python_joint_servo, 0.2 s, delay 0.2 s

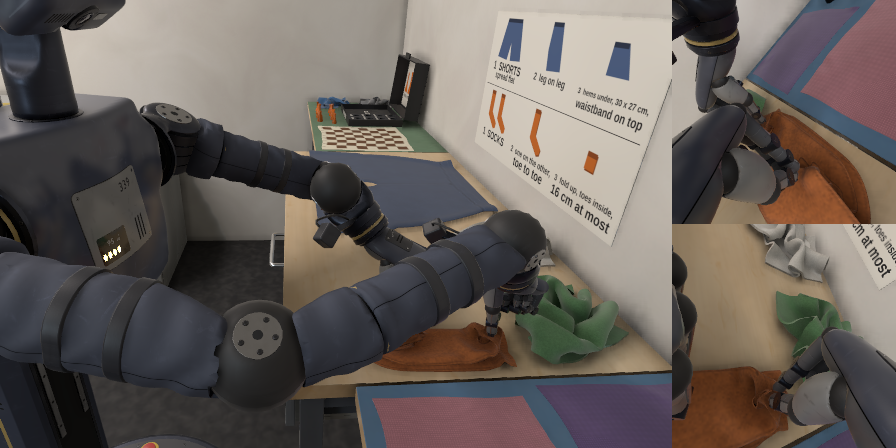R joints 79 -2 -65 46 79 -66 -25, 661 100 191, 0 0 -100, 40 91 0, 0, tips 14 39 125, 16 53 126, 6 45 63, -10 43 56, -22 42 51. L joints 65 32 -63 120 35 -94 63, 531 71 207, 13 -2 -99, -98 12 -13, 0, tips 15 -41 124, 21 -48 125, 4 -51 125, -12 -47 122, -28 -49 110. Torso joints 602. Base. Camera 511 -482 624, -16 88 -45, 98 19 4
right.servo_j([1.384, -0.030, -1.134, 0.800, 1.385, -1.152, -0.440])
right.gripper.move(0.000)
right.move_thumb(0.014, 0.039, 0.125)
right.move_index(0.016, 0.053, 0.126)
right.move_middle(0.006, 0.045, 0.063)
right.move_ring(-0.010, 0.043, 0.056)
right.move_little(-0.022, 0.042, 0.051)
left.servo_j([1.128, 0.560, -1.099, 2.089, 0.604, -1.635, 1.108])
left.gripper.move(0.000)
left.move_thumb(0.015, -0.041, 0.124)
left.move_index(0.021, -0.048, 0.125)
left.move_middle(0.004, -0.051, 0.125)
left.move_ring(-0.012, -0.047, 0.122)
left.move_little(-0.028, -0.049, 0.110)
torso.move(0.602)
base.move(0.000, 0.000, 0.000)

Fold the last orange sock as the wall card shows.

right.move_thumb(0.019, 0.072, 0.110)
right.move_index(0.023, 0.020, 0.109)
right.move_middle(0.006, 0.045, 0.064)
right.move_little(-0.021, 0.041, 0.051)
left.servo_j([1.113, 0.501, -1.155, 2.044, 0.404, -1.696, 1.240])
left.move_thumb(0.019, -0.068, 0.111)
left.move_index(0.019, -0.032, 0.118)
left.move_middle(0.005, -0.043, 0.121)
